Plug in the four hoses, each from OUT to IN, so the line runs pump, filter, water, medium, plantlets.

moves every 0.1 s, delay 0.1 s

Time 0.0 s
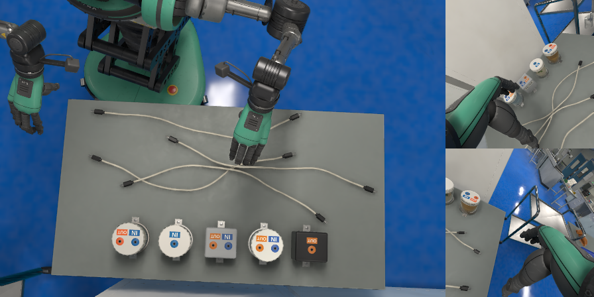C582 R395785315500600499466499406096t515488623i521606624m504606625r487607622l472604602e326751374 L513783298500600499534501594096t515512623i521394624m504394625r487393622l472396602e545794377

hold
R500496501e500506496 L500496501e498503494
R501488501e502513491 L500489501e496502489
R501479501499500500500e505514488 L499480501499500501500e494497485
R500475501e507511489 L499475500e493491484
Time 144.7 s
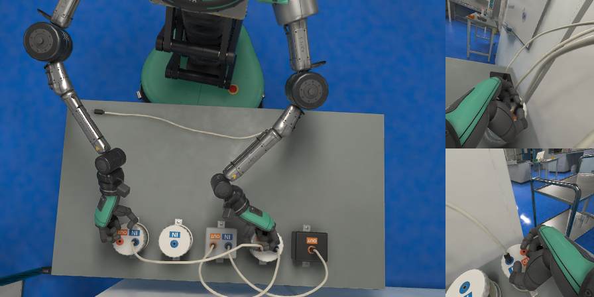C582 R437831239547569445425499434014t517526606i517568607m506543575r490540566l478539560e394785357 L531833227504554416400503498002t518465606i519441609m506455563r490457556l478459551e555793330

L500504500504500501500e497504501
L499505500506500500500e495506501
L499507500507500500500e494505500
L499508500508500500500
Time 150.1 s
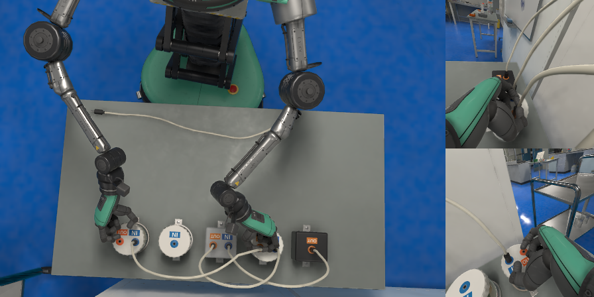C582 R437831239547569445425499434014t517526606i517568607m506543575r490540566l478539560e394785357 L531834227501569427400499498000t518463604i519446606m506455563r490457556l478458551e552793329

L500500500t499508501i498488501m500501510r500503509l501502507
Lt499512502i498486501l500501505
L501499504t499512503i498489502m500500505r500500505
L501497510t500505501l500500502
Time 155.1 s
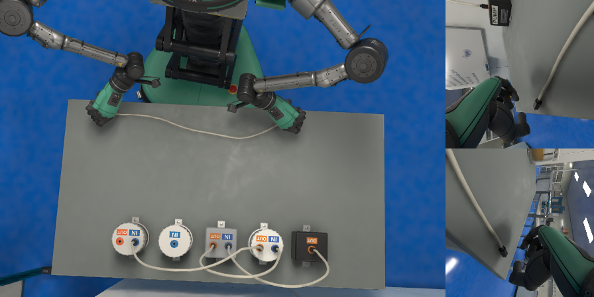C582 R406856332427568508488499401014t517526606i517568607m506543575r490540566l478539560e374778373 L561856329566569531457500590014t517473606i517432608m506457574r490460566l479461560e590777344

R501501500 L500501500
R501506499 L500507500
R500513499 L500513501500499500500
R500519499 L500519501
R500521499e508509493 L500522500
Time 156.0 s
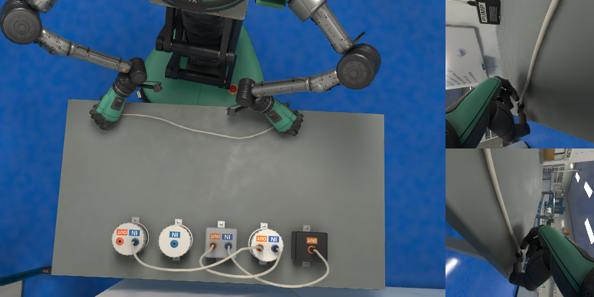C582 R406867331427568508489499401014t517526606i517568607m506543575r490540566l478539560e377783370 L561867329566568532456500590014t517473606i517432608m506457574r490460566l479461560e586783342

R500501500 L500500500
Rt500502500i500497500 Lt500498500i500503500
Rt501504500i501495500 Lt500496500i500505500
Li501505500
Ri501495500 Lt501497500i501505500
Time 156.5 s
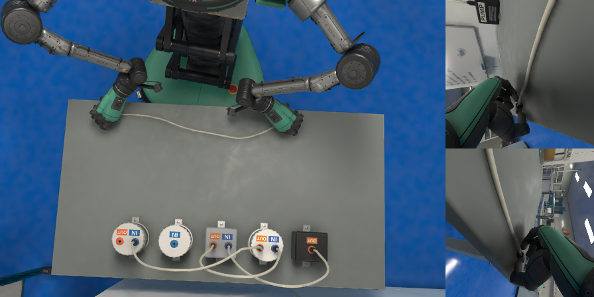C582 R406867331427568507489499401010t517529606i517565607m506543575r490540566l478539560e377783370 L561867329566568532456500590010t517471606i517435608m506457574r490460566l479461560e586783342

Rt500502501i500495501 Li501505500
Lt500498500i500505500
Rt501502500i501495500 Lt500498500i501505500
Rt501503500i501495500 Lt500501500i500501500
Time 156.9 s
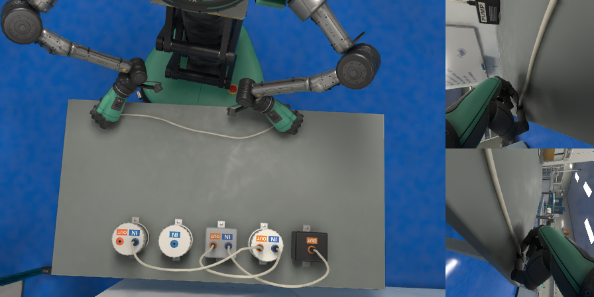C582 R406867331427568507489499401006t517531607i518562608m506543575r490540566l478539560e377783370 L561867329566569532456500590005t518468606i518440608m506457574r490460566l479461560e586783342

Ri501495500 Lt501493496i502508495m500500499r500500499l500499498
Rt501503498i501496498m500500499 L500501501t502483491i503516489m500500497r500500497l500500497
Rt501512493i502488492m500500497r500501498l501501498 Lt503478487i505520486
Rt503520488i504481487r500500497 Li504519487m500500497r500500497l501500497
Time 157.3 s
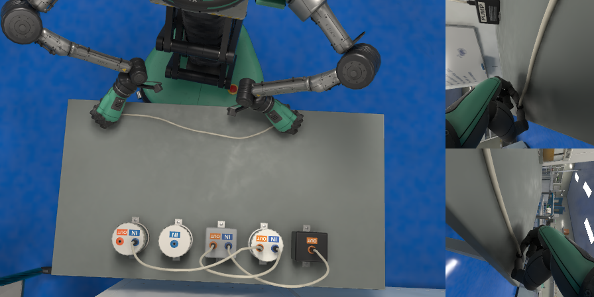C582 R406867331427568507489499401004t517533606i518560608m507543574r490540566l478539559e377783370 L561867329566569532456500590003t518467606i519442607m506457572r490460564l479461558e586783342

Rt503521487i504480486m500500497r500500497l501501497 Lt503477487i504521487m500500497r500500497
Rt503522487i504479487m500500497r500500497 Lt503478486m500500497r500500497l501499498
Ri504479487m500500497r500500497l500500498 Li505521486m500500497r500500497l500500498
R500502501m500500497r500500497l500500498 Lt503478485i505521485m500500497r500500497l500500498
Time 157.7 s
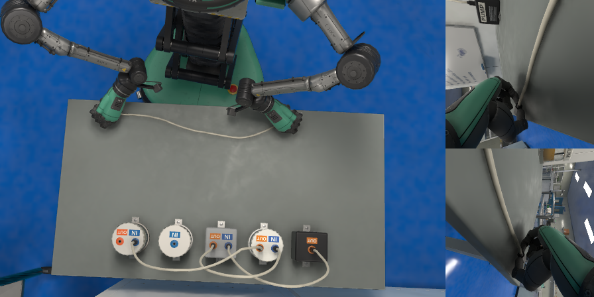C582 R406867331427568507489499401002t517534606i519558607m507544570r490540562l479540556e377783370 L561867329565569532456500590002t517466607i518442608m507456568r490460560l479460555e586783342

Rt503522486m500500497r500500497l500500498
R500501501 L500500500m500500497r500499498l500499498
R500497501500501499500m500500497r500501497l500501498 L500494500499499501500
R501491500500502496500 L499487498498498504500e508490504
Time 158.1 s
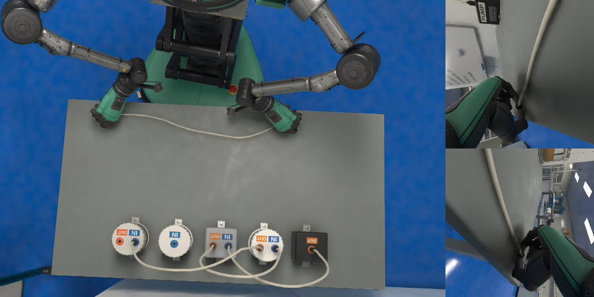C582 R406867331428568507489499401002t517534606i519558608m507544566r490540559l479540554e377783370 L561867329565569532456500590002t518466607i518442608m507456564r491460558l479460552e587783343

R501481493498504492500t503521486i504481486m500500497l500501498 L497478489496498509500t502481488i504518488m500499498r499499499l500499499e514482509
R501474487497505489500t503516490i503484490r500501498l500501498 L496472480494497513500t501486491i503514491r499499498l500499498
R500473479496506487500t502512493i502488493m500501498 L495470472493496515500t501490493i502510494
R499476474496507486500t502510494i502490494r499501499 L495472467494496516500m500499499r500498499l500499499
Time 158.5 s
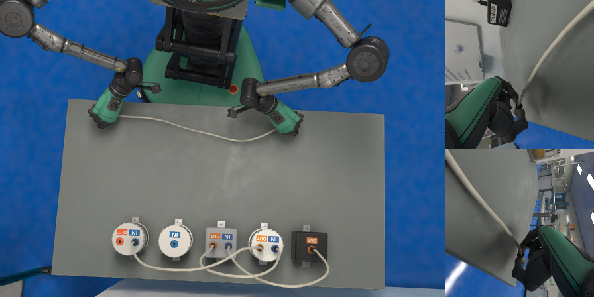C582 R407859328437577509483498402002t518534607i518558608m507544563r490542556l478542551e372777375 L559858323553580529453499588003t518466607i519442608m507455562r490459556l478459551e594775348

R498478471496507485500t501510494m500501499r499502499 L495473464494497516500t501490494m500499500
R498478470496506485500e492487509 L495474464493497516500
R498478471495506485500e494486507 L495474464492496517500
R498477471495507485500e495490507 L495474464493496517500
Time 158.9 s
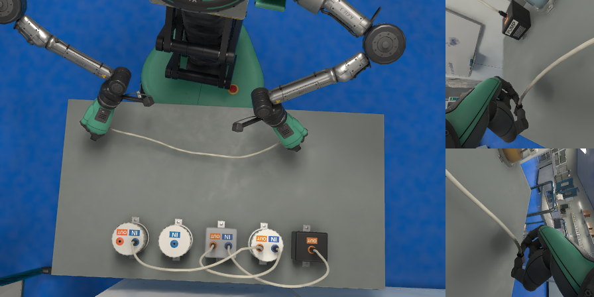C582 R407850315456590509472497404003t518534607i518558608m507545562r490543555l478542551e369772379 L556847308531592523449496586003t519466606i518442608m507455562r490457555l478458550e600770355

R498477471496507485500e496493506 L494474465493496517500
R497479472496506485500e497494505 L493475465493497516500
R498479472495506485500 L492476464492496516500l500500501
R498478471495507485500 L489477463492496517500t500491495
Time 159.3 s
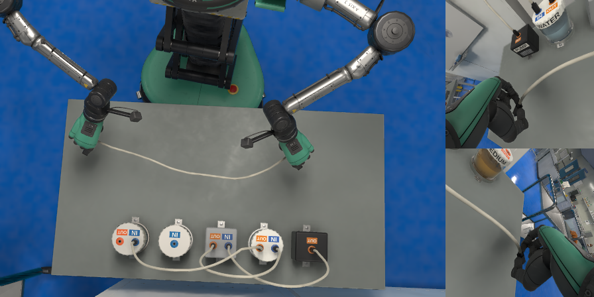C582 R407841303478597507463498407003t518533607i518558608m507545562r490543555l478542551e368769381 L552836292506599514446492584002t519466606i518442608m507455562r490457555l478458550e601767357

R498480470496507486500 L485480462493497517500
R500481470496506486500 L481481461493497516500t500490495i502511494
R501482469495506485500 L476483460493496516500t501487493i503513492e489495484
R501483468495507485500e505497492 L472485460493496516500t501485492i503515491e486495481
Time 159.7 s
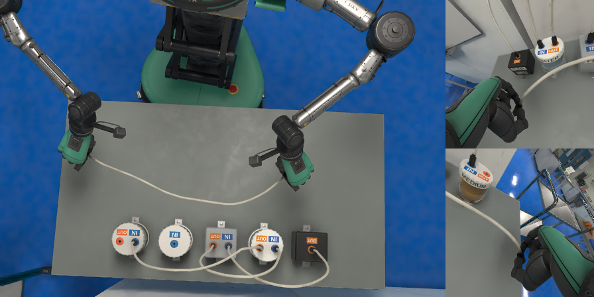C582 R407832290500600502454502411003t518533607i518558608m507545562r490543555l478542551e368769379 L545827275482598503444487582002t518466606i518442608m507455562r490457556l478458551e598766353

R502484468496507485500 L470486460493497516500t501483490i504517489e484497481
R503484467495507485500t500512493i502489494m500500501r500500501 L470487460493497516500t501481488i504519487
R505488467495507485500t501514492i503487493 L469489461493496515500t502479487i505520485
R506489466495506486500t501516490i503485491 L467491462493496515500
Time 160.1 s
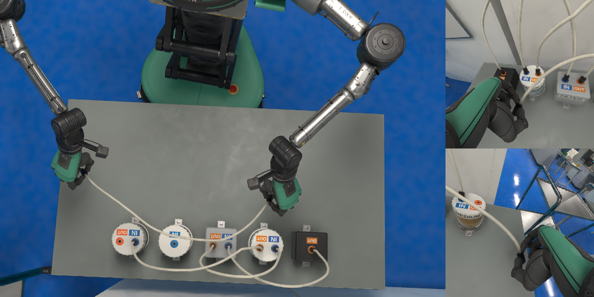C582 R409826276522597495446508416003t518534607i518558608m507545562r490543556l478542551e372768374 L531821257460591493443481580001t518465605i519442608m507455562r490457556l478458551e591765344

R506488465495506486500i503486491 L463494464492497513500t502480488
R506489464495507485500i503485490 L459498468491498511500e475505480
R508490464494507486500t501518489i503483489 L454502475489499508500e473506480
R511493464493506487500t502520487i503481487 L451506480489499505500e470508481
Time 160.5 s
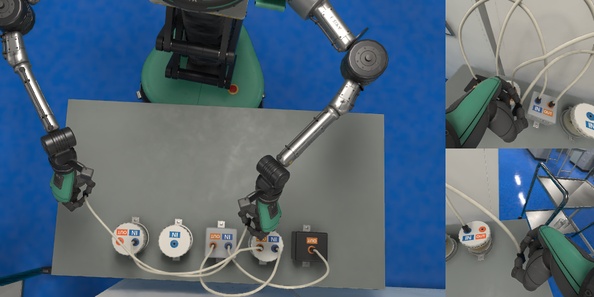C582 R413821260541590485441515421003t518534606i519558608m507545563r490543556l478542551e378771367 L515818242445581481444481581001t519465605i518442608m507455562r490457556l478458551e580768335

R515497463491505488500t503522485i504479485 L449511486489499503500e468511482
R519503464488504490500 L448513489489499502500e465513483
R523512468485503493500 L447516491489500501500e462515485
R526515472483502497500 L447513490488500501500e459516487
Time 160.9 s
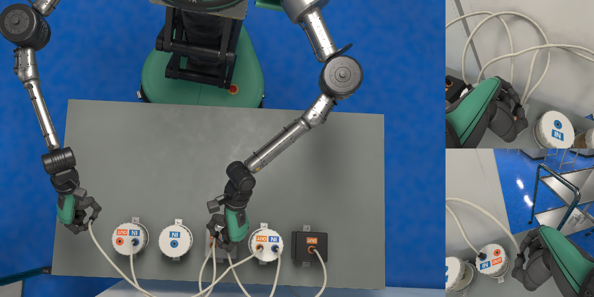C582 R420821244554579471438514423003t518534607i518558608m507545563r490543556l478542551e387776360 L493823235442575468444491582001t519465605i518442608m507455562r490457556l478458551e565773328

R526518477484501499500 L452513492489500500500e459516490
R525518482486500500500 L458512493491500500500e462516493
R519513487489500501500 L469508495493500501500e471511496
R512509493493500501500 L480506497495499500500
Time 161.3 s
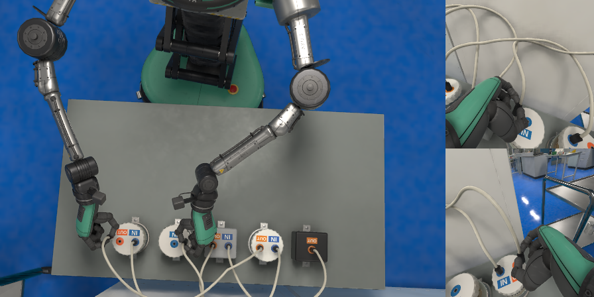C582 R431827234555570455438498422003t519534607i518558608m507545563r490543556l478542551e395783356 L474828230441569459444502583001t519465605i518442608m507455562r490457556l478458551e549778325

R506503497496500500500t501521486i504481487 L491502499497499500500t500482489i504520486
Rt500517489i503485490m500500499r500500499 L498500501499500500500t500486493i504516490l500500499
R500499500t500512492i502488493m500501498r500501498l500501499 Lt499491496i502512493m500500499r500499499
Rt500510494i501490494m500501499r500501499 Lt499492497i502510494
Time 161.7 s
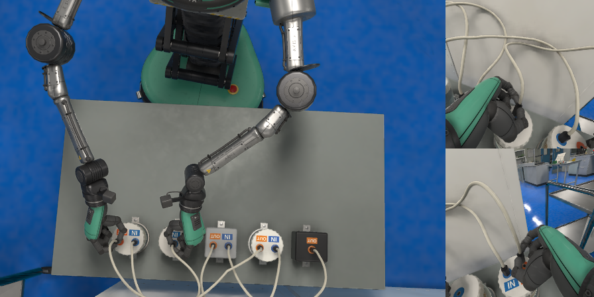C582 R433829233555568451438494422003t517534607i519558608m507545562r490543555l478542551e396784355 L470829230441568456444505583001t519465605i518442608m507455562r490457555l478458550e547779325

L500500500t499492496l501500500
Rm500499501r500499501l501499501 Lm500500501
hold
hold
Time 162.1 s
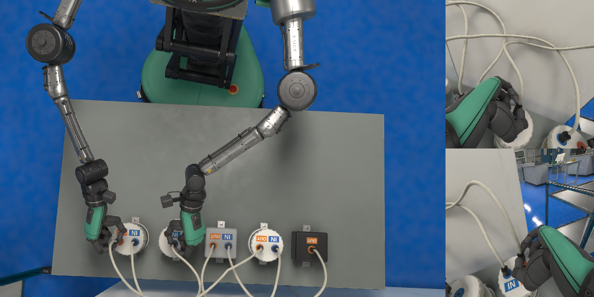C582 R432829232555568451438494422003t517534606i518558608m507545562r490543555l478542550e396784355 L470829229441568456444505583002t518466606i518442608m507455562r490456555l478458550e547779325

hold
R500501500 L500500500499500501500r500500501l500500501
R500502499502501500500 L499502501497500502500
R500504499503501500500 L499504501495501504500
